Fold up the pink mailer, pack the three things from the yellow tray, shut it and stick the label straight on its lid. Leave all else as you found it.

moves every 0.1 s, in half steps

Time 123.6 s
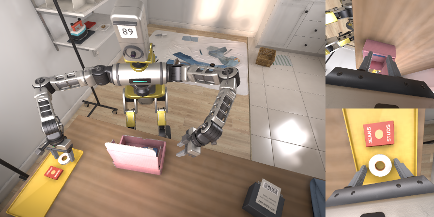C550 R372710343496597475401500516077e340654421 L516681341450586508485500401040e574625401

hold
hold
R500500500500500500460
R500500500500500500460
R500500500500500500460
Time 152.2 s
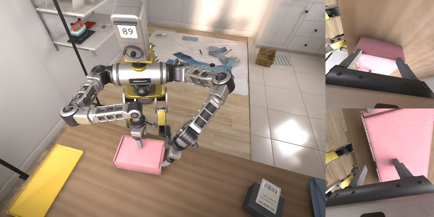C550 R473695362507599490484491402076e397651369 L500695342457590507484500401099e566626393

R494462497 L504490500496506496500
R484444502500498500491 L506468503493512493490
R460440511500496502500 L508454503483524492500
R435448521500494502491 L511460505475538489487
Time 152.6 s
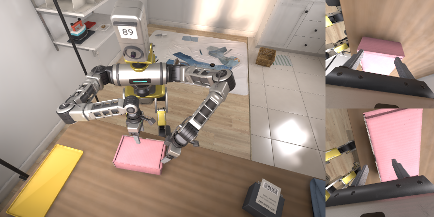C550 R468685363507599490485491401067e394646370 L501689343461592506474495404088e566623395

R413458524500492504500e420468529 L515472508471552487500
R398464528501490506493e409462542 L517480508466560484487
R394468532501490506500e406474549 L519482508462564481500
R393470534502488504500e407486558 L519484508462566481487
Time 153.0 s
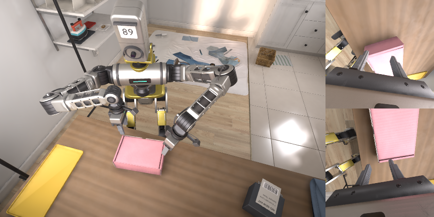C550 R448676369505599490492491401051e375640378 L505684345473596496435479427062e568619399

R392470532501488506500e407480570 L519484508462568481500
R394470532501490506500e415484577 L519484508464566482488
R400470531501490506500 L519482508464564482500
R410474526502490504500 L519482508466562484492
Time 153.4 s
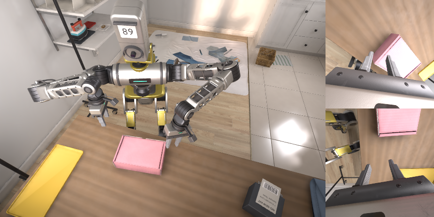C550 R425669376502600491501491400051e356637394 L509680346481596480406476475037e573618405

R435482519502492504500 L519484508470560482500
R460490511 L519484508473556477500
R481496506 L517486508477552473500
L517486508481550470500
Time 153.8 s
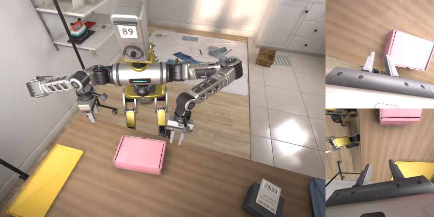C550 R415667379501600491505491400051e350639401 L513676348485593467402492520029e578619411

R498500500 L517486508482550464500
L517486508482552462500e499486512
L515486508482554462500e500486516
L515484508482554462500
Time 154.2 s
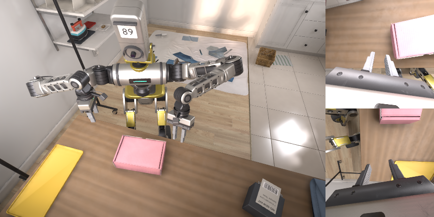C550 R415667379501600491505491400051e350639402 L517673350496591458420522555029e578617414

L517484508482552462500
L517484508480552461500
L517486508480552461500
L517486508482552462500
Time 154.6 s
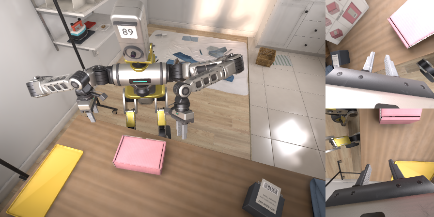C550 R415666379501600491505491400051e350639401 L520669352503584446457550575029e581618418

L515486506486546466500e517506526
L513488506487540472500e517508526
L509492505490528481500
L506496503493516487500
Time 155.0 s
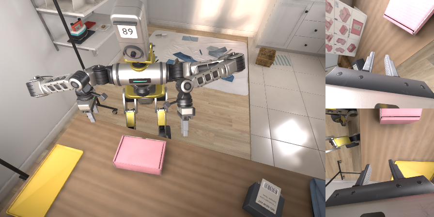C550 R415666379501600491505491400051e350639401 L523667353503577437492563577029e585620423

L502498500497508494500
hold
hold
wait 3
R500498502
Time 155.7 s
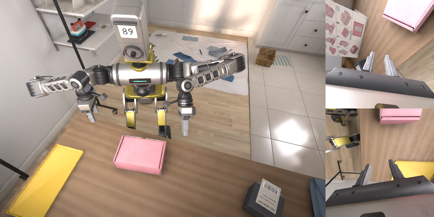C550 R415667379501600491505491400051e350639401 L524666353503576435497565576029e585621424

hold
hold
hold
B496500504
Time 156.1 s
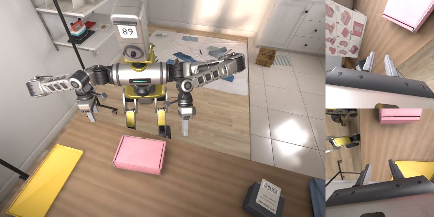C550 R415666379501600492505491400051e350639402 L524666353503576436497565576029e585620424

B486500516
B471499532
L502498504 B457498547
R502498502 L502498504 B447497558
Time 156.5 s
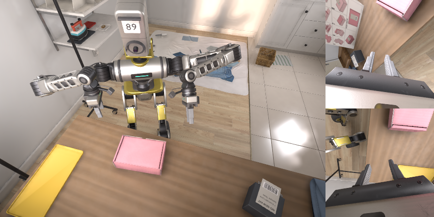C550 R422666388501600492515492402051e354639403 L533666374510576436488564576029e586621445

B442497565
L502500502 B442497565
B447497560
B455497551
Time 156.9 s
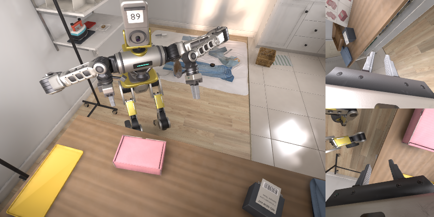C550 R433666405503600492534491406051e364639407 L545666413521576439474565572029e583621494

L498500498 B467498538
B481499522
R500502498 L498502496 B497500509
R498502498 L499502494 B513500508
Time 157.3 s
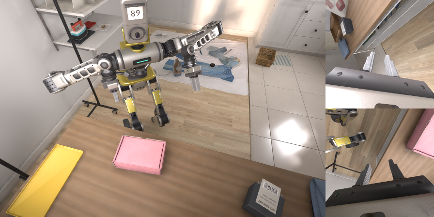C550 R436666410504600492539491408051e367639408 L546666424525576440470565570029e579621512

B528501516
B540501527
R504502498 L504502500 B550502535
B557502539
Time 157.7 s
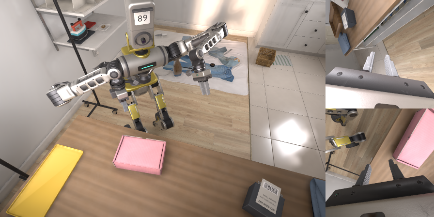C550 R452666391504600492547491412051e381639388 L561666415530576443464565567029e585621506

B560502541
B558502541
B553502538
B545502532
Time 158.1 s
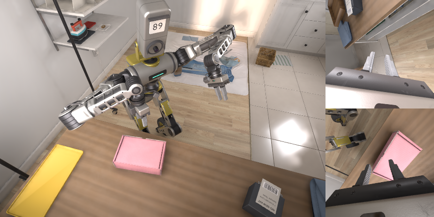C550 R476666369505600493557492418051e406639357 L582666406537576447456564563029e595621499

B534501524
R498498502 B521501514
L498498500 B507500503
B500500491
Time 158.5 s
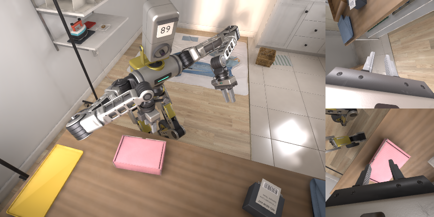C550 R484666363505600493560492420051e418639345 L588666403538577448454564561029e599621496

B500500479
R498500500 L498500498 B502500466
B504500453
B505500443
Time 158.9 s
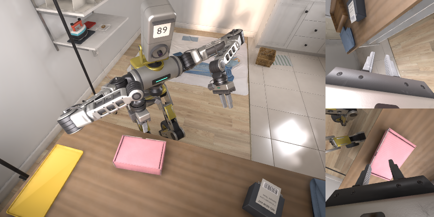C550 R473666363504600493550491414051e407639352 L581666390532576444462565566029e603620484

B506499435
B506499430
R498502500 L498500498 B506500426
B506500425
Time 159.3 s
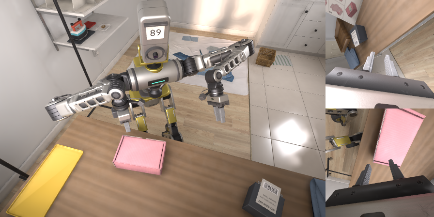C550 R454666365503600492530491405051e388639367 L566666368520576439477564573029e607620456

R500500500 B505500426
B505499430
B505500437
B504500446
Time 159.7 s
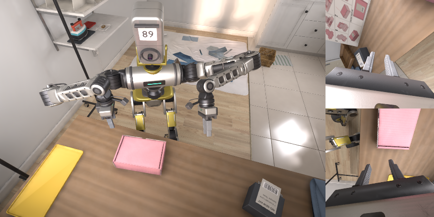C550 R437666370501600492511491401051e372639387 L547666351507576436492564576029e605620427

L502500502 B503500456
B502500467
B502500481
R502500498 L502500500 B501500493
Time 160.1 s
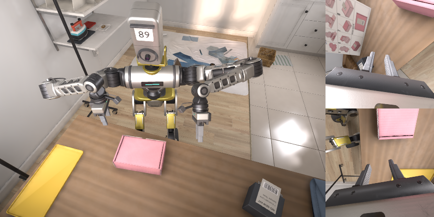C550 R430666374500600491502491400051e366639398 L538666345501576436499565576029e602620414

R502500498 L502500500
hold
hold
hold
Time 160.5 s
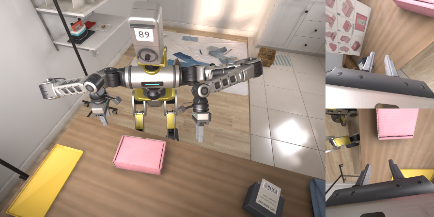C550 R431666374500600491502491400051e366639398 L539666345501576435499565576029e602621414

L512500497500502500500
L527502493498506502500
L550504486496512504500
L573504482494516503500
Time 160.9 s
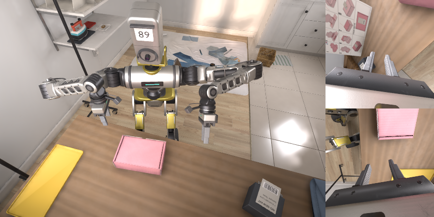C550 R431666374500600491502491400051e366639398 L547667343496575434502566575029e607627419

L589504478493520505500
L600506475491522505500
L604506474489522505500
L606506474488522503500
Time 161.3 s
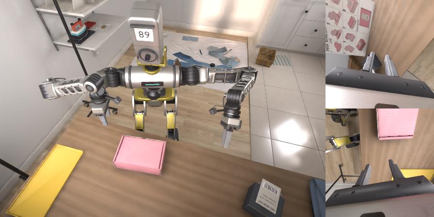C550 R431666374500600491502491400051e366639398 L568668338482570431511571569029e614648434

L606506472486522502500
L604506472486522502500
L604504472488520503500
L604504474488520503500
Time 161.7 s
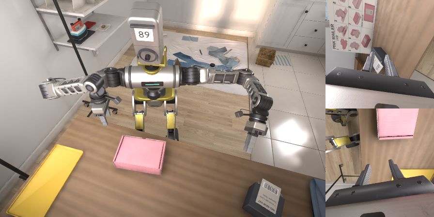C550 R431666374500600491502491400051e366639398 L591669332469562428519578559029e614656441

L604506474485522504500
L602508474485522504500
L600506473486520502500
L596508473486518502500
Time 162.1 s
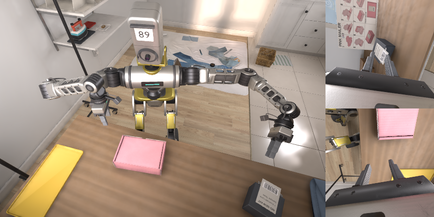C550 R431666374500600491502491400051e366639398 L613671327455553428525584548029e614651435

L582514471486514502500
L560522469488510501500e488486428
L530532467492506501500
L506540468496504502500
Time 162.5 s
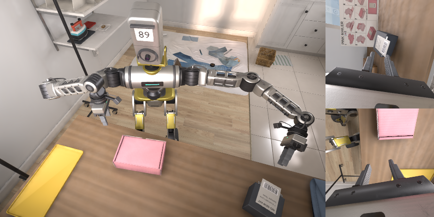C550 R431666374500600491502491400051e366639398 L624676320449547428527588539029e611647421

L495532475
L494522485
L497510494
hold
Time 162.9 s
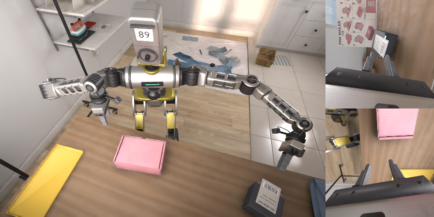C550 R431666374500600491502491400051e366639398 L622680317449547428527588539029e610648416

L500500500
hold
L500502500e502508504
L498506496e500514502
L495516491e498516498
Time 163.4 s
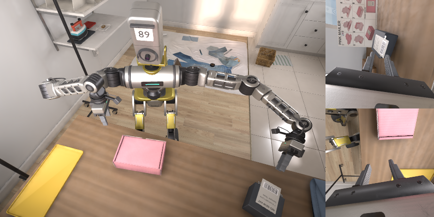C550 R431666374500600491502491400051e366639398 L622681317449547428527588539029e610649416

Re500502500 L488528482498500498500e497522490
Re500500500 L483538474e494530483
L477542469e491532477
L478540465500498500497e489526473
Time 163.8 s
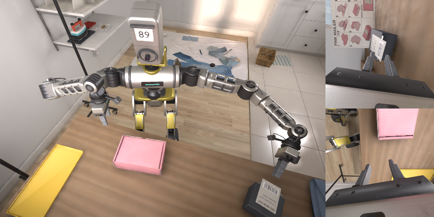C550 R431666374500600491502491400051e366639398 L619688312449547428528588538029e609655413

L476526465e489520471
L477512469
L484506478
L489504487500500500491
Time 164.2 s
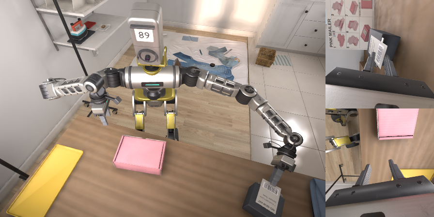C550 R431666374500600491502491400051e367639398 L614692305450547427527588538026e607658408

L495498493
L498494498500500500492
L500494500
L500496500
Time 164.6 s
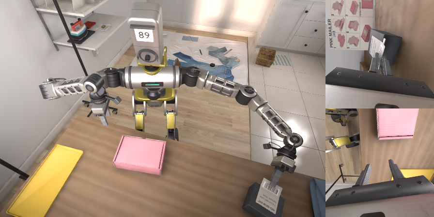C550 R431666374500600491502491400051e367639398 L614692305450547427527588538008e607658407

hold
L500498500
L500498500500500500492
hold
